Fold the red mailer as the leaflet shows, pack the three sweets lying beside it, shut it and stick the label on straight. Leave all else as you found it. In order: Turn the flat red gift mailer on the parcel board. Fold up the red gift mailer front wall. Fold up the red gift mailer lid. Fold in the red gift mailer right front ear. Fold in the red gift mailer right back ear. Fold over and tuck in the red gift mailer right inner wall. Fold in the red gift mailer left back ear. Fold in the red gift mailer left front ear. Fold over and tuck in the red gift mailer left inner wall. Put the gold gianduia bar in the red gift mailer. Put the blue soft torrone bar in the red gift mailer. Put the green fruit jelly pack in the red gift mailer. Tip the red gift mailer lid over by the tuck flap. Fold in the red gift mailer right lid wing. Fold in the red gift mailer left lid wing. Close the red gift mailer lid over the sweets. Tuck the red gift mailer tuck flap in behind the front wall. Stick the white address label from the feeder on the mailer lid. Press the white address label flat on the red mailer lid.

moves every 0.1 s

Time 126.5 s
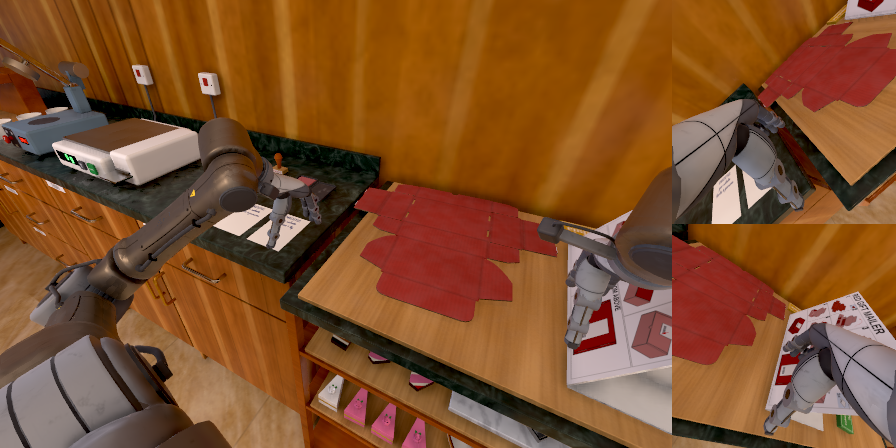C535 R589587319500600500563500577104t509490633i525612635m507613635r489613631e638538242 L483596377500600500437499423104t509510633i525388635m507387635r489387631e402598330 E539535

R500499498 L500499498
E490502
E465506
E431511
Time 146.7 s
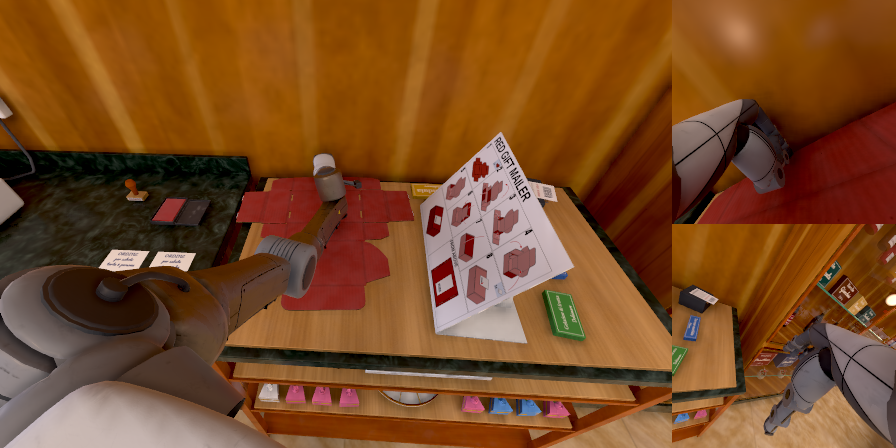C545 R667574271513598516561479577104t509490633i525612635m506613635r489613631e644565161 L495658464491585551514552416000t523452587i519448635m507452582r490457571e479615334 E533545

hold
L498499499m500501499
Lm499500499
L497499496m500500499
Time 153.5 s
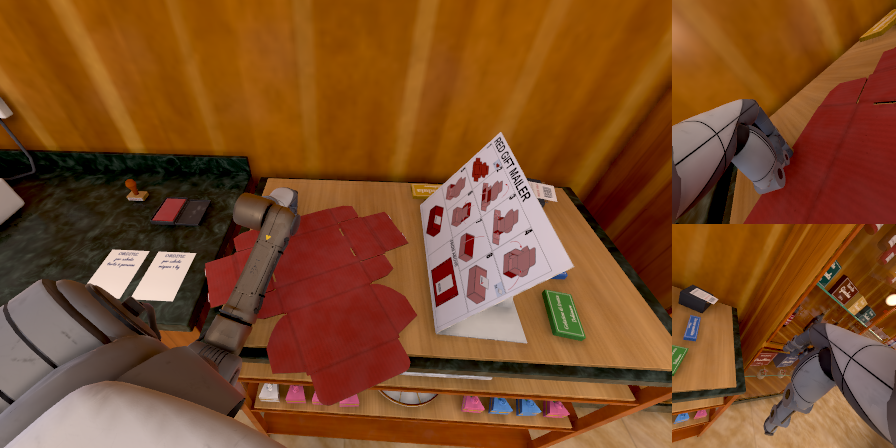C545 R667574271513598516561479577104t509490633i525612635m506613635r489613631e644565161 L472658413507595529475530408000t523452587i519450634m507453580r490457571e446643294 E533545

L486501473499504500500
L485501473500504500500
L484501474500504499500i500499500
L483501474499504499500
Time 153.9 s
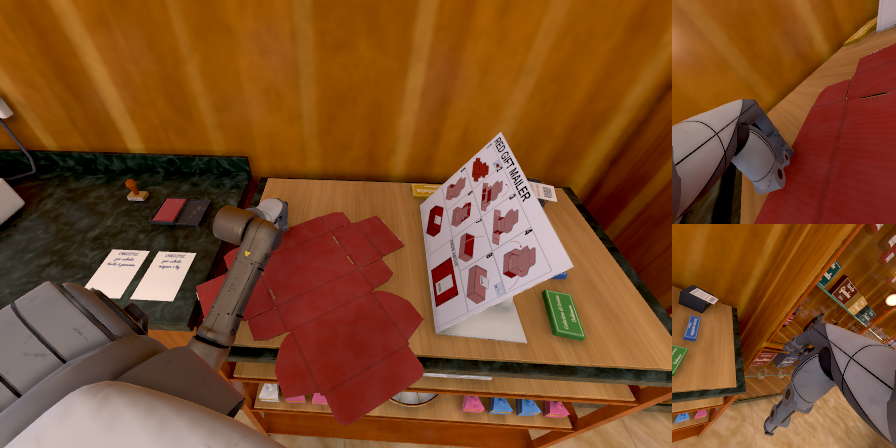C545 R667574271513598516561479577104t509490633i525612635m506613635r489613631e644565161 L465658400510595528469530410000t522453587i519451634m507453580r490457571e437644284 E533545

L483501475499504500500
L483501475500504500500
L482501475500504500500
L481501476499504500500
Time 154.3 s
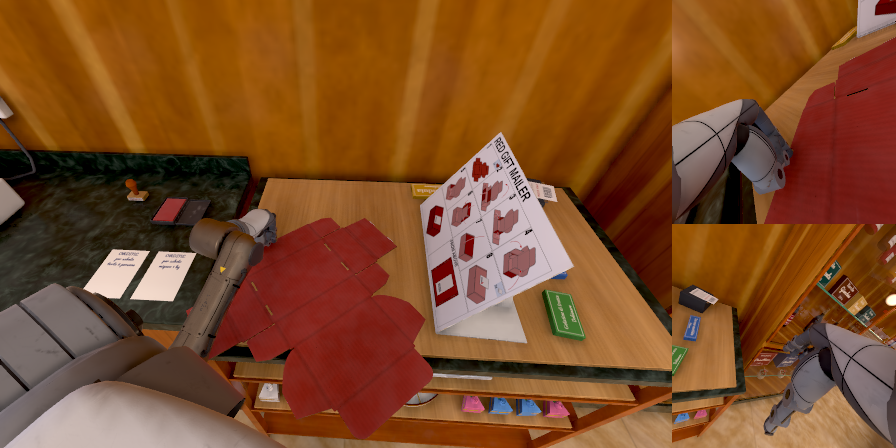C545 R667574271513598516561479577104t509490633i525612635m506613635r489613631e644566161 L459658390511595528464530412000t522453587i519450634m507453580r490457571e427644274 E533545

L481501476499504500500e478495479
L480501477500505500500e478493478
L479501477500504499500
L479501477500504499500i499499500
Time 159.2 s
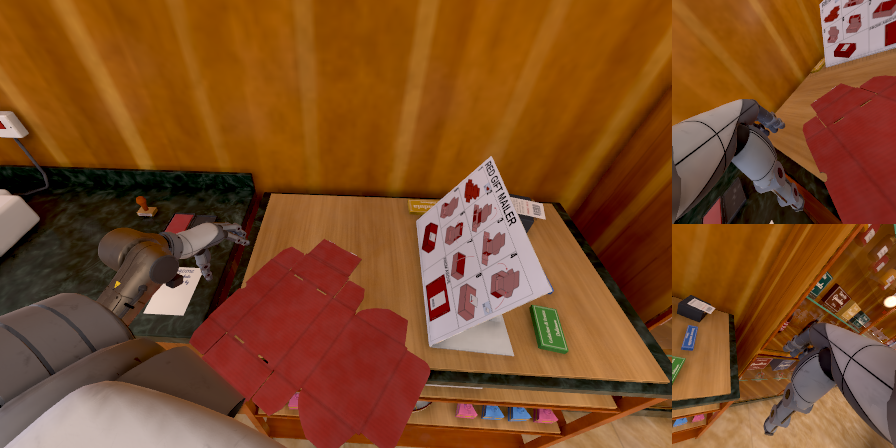C545 R667574271513598516561479577104t509490633i525612635m506613635r489613631e645566162 L437649366515597521444526421104t509510633i524389635m507388635r489387631e393625255 E533545

B499502500
B496507500
B490514500
B485521500
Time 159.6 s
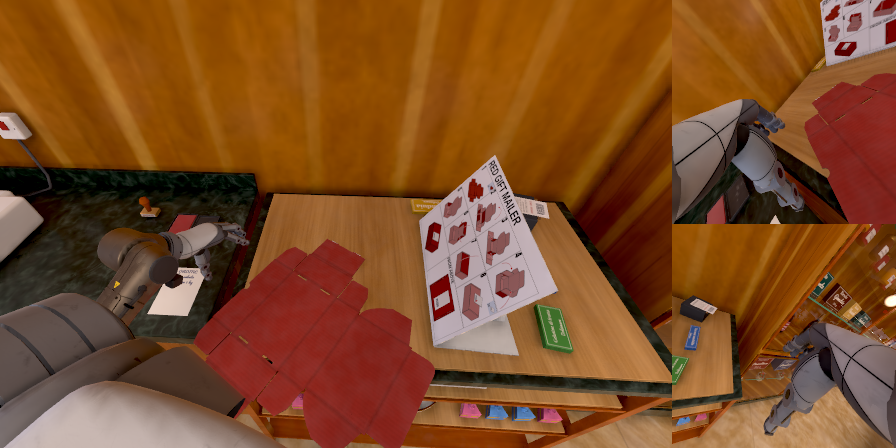C545 R667575271512598516561480577104t509490633i525612635m506613635r489613631e644566161 L436649366515597521444526421104t509510633i524389635m507388635r489387631e392624254 E533545

B481528499
B476535499
B472541499
B469546499
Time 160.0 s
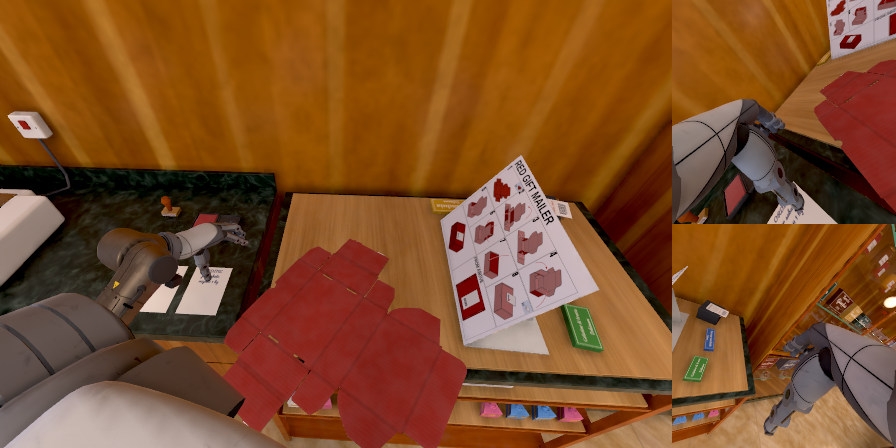C545 R667574271513598516561479577104t509490633i525612635m506613635r489613631e647566162 L436649366515597521444526421104t509510633i524389635m507388635r489387631e395624254 E533545

B466550499
B463553499
B461556499
B461558499
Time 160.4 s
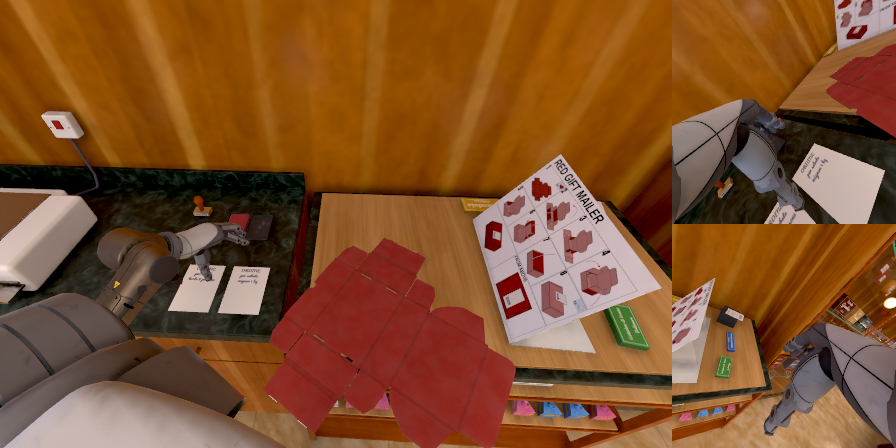C545 R667574271513598516561479577104t509490633i525612635m506613635r489613631e644566161 L437649366515597521444526421104t509510633i524389635m507388635r489387631e392624254 E533545

B460559499
B460558499
B461557499
B463555499
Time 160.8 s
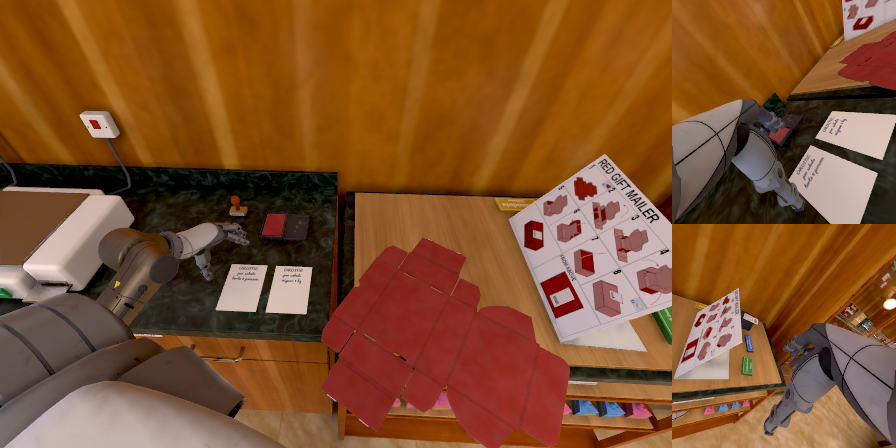C545 R667574271513598516561479577104t509490633i525612635m506613635r489613631e649566162 L437649367515597521444526421104t509510633i524389635m507388635r489387631e397625255 E533545

B465551499
B468547500
B471542500
B475537499
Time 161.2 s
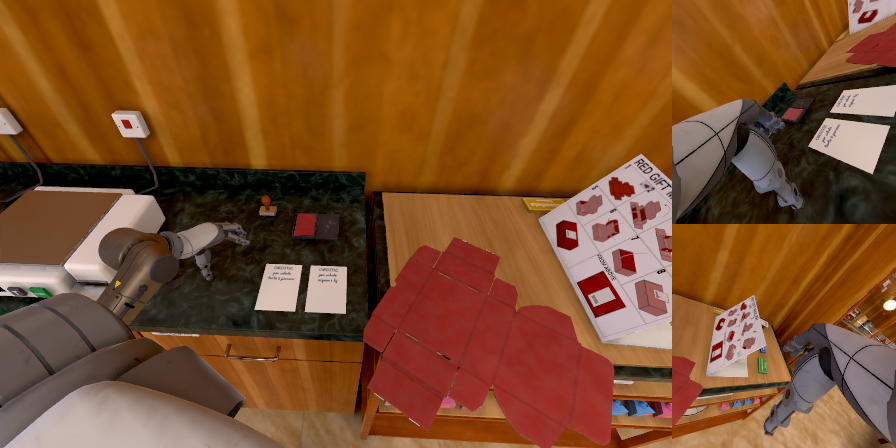C545 R668574272513598516561479577104t509490633i525612635m506613635r489613631e648566162 L437649367515597521444526421104t509510633i524389635m507388635r489387631e396625255 E533545

B479531499
B483524500
B488516500
B494509500
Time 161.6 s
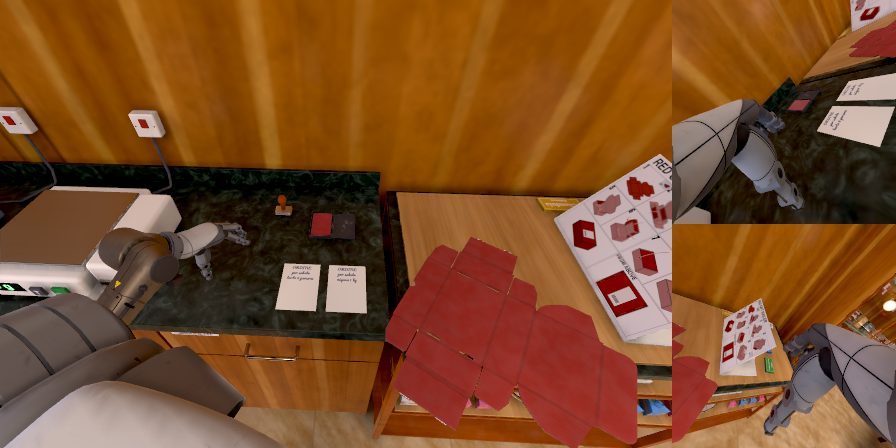C545 R668574271513598516561479577104t509490633i525612635m506613635r489613631e647566162 L438649367516597521444526421104t509510633i524389635m507388635r489387631e395625255 E533545

hold
hold
hold
hold
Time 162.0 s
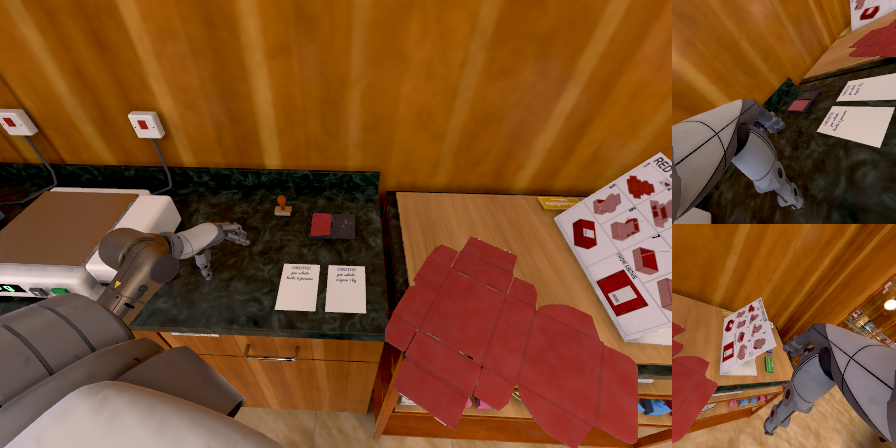C545 R667575272512598516561480577104t509490633i525612635m506613635r489613631e644566162 L437649367515597521444526421104t509510633i524389635m507388635r489387631e392625255 E533545

hold
hold
hold
hold
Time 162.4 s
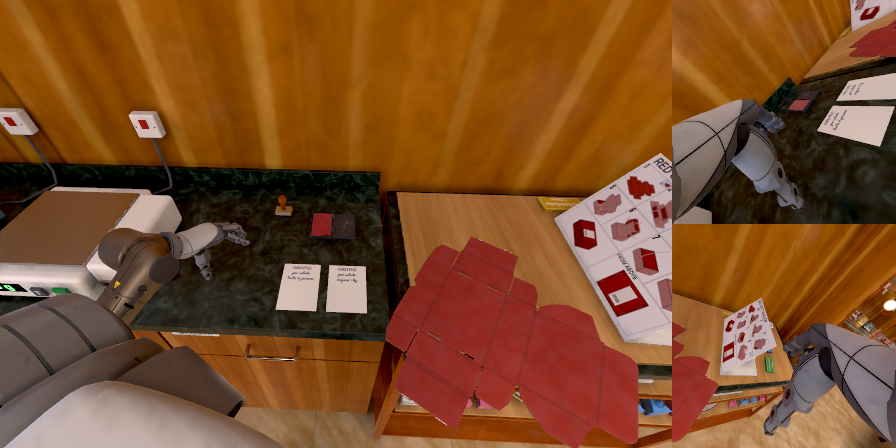C545 R667574271513598516561479577104t509490633i525612635m506613635r489613631e645566162 L437649367515597521444526421104t509510633i524389635m507388635r489387631e393625255 E533545

hold
E493501
E471508
E438518
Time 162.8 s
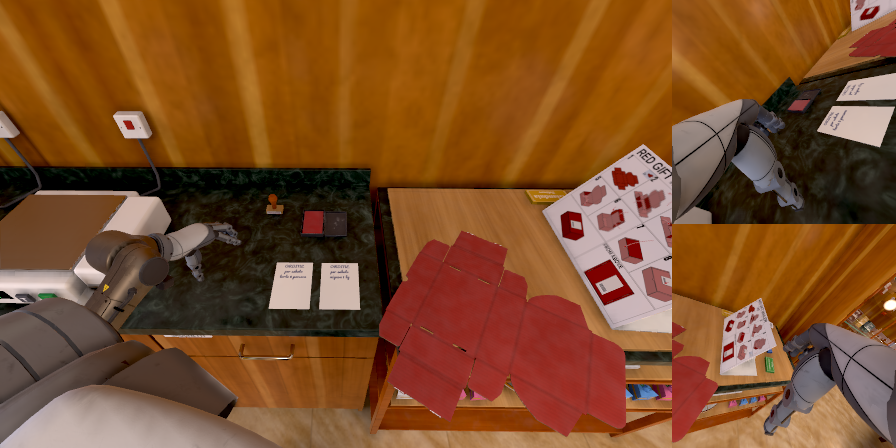C546 R664574282512598517556479580104t509490633i525612635m506613635r489613631e648565171 L428648362514597522449526418104t509510633i524389635m507388635r489387631e391624248 E530546

E406527
E386533
E385533
E404528
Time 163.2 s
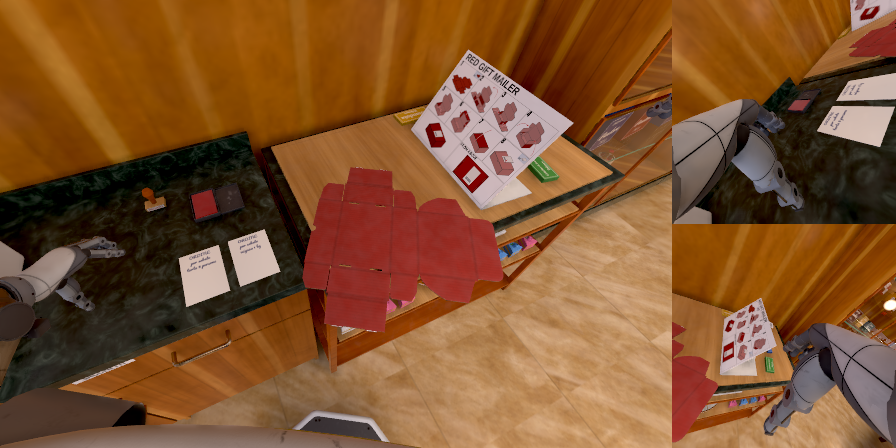C554 R623571349503598520514479597104t509490633i525612635m506613635r489613631e658562243 L376646316503597526491526404104t509510633i524389635m507388635r489387631e394621197 E504553

E438518
hold
hold
hold
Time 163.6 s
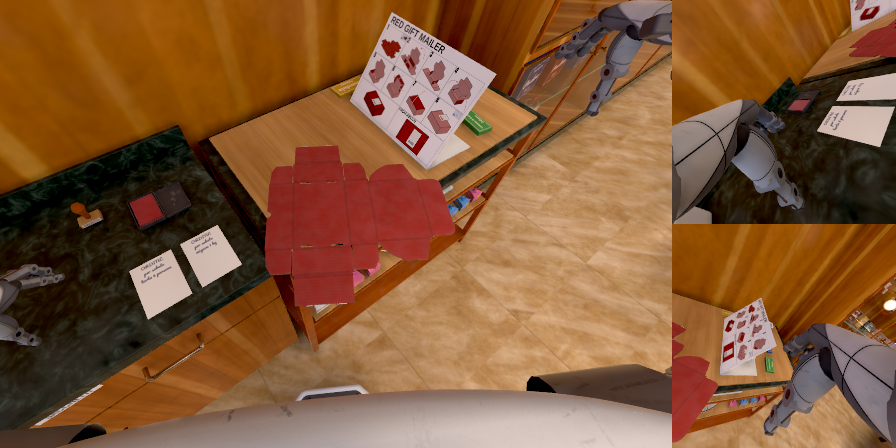C556 R603570367500598521499479598104t509490633i525612635m506613635r489613631e654561267 L364645296499597526506526404104t509510633i524389635m507388635r489387631e400620181 E495556

hold
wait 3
L502501502500501500500
L509505510500504498500
L520510522501509496500e494506518
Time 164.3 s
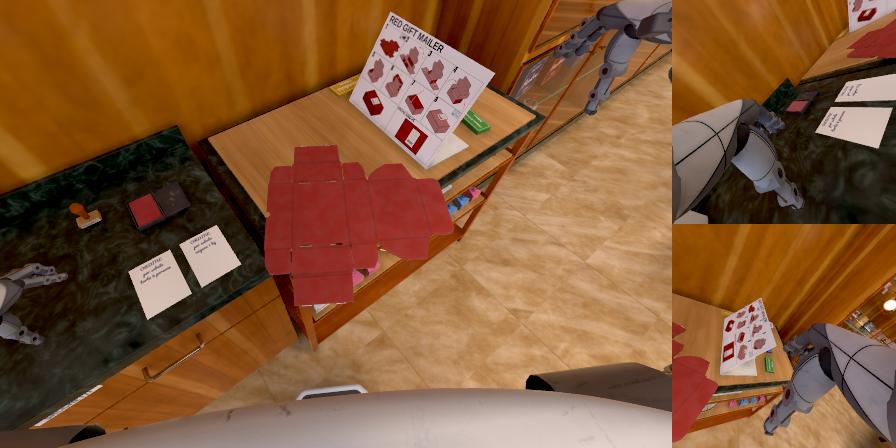C556 R603570367500598521499479598104t509490633i525612635m506613635r489613631e654561268 L365645297499597526505526404104t509510633i524389635m507388635r489387631e399621182 E494556

L532514535502515495500e492510528
L545517545502519494500e488511537
L556518552502523494500e485511545
L567516555504528494500e484509554
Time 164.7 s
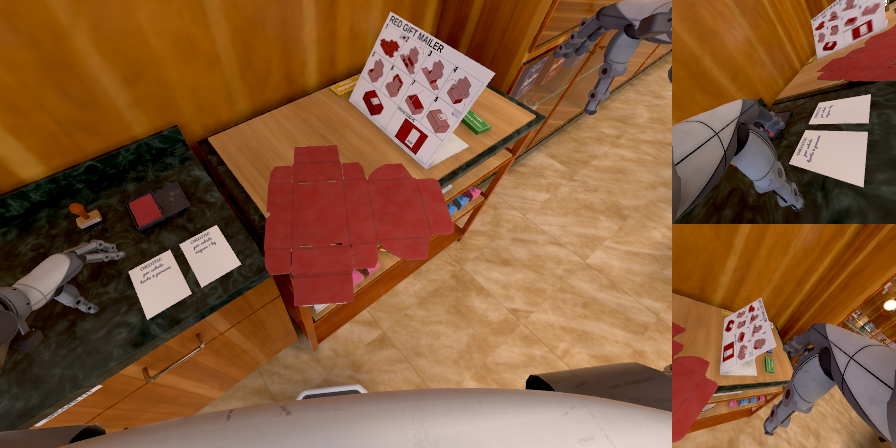C556 R603570367500598521499479598104t509490633i525612635m506613635r489613631e654561268 L385653316515595526480529406104t509510633i524389635m507388635r489387631e394625198 E494556

L575513555505531493500e484506561
L580509552505533494500e484502567
L581505546505534495500e484496571
L578502539506533496500e485491572
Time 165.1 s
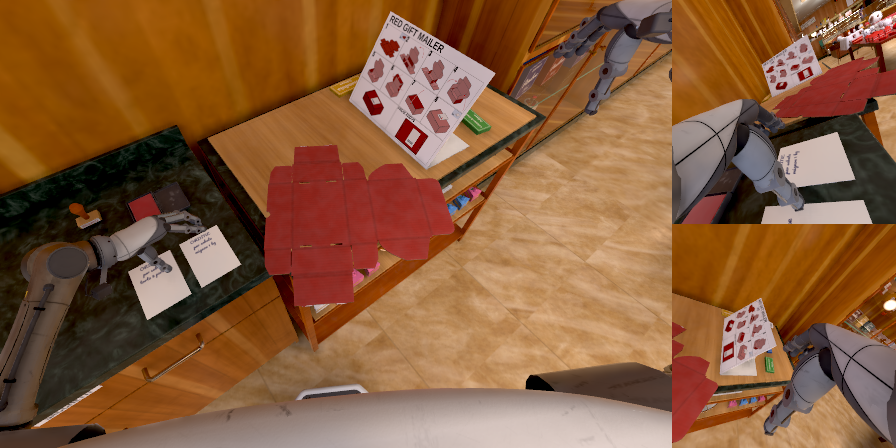C556 R603570367500598521499479598104t509490633i525612635m506613635r489613631e654561267 L419658338534592520442537428104t509510633i524389635m507388635r489387631e388626225 E494556

L571500532506532497500e487485572
L561498525506530498500e490480569
L551496520505527499500e492476565
L539496515505523500500e494473559
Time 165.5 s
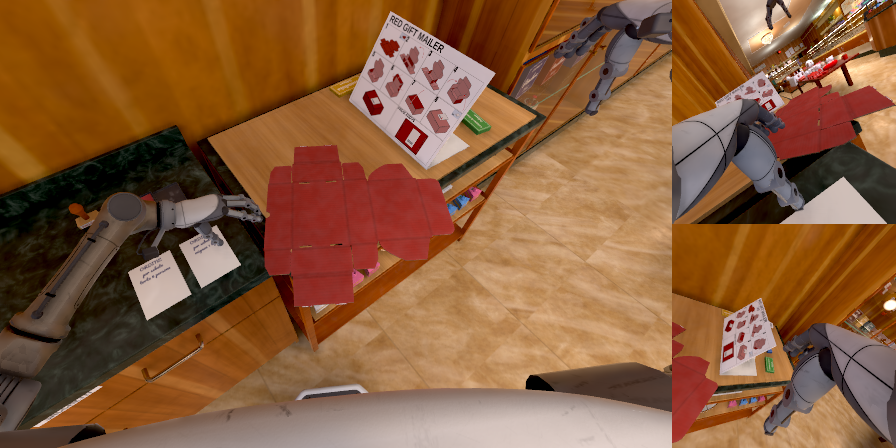C556 R603570366500598521499479598104t509490633i525612635m506613635r489613631e654561267 L446658350543590509418543463104t509510633i524389635m507387635r489386631e383618254 E494556

L528496512505520501500e495472552
L519495510504516501500e497473545
L512495509503512501500e498475537
L506496507503509501500e500479529
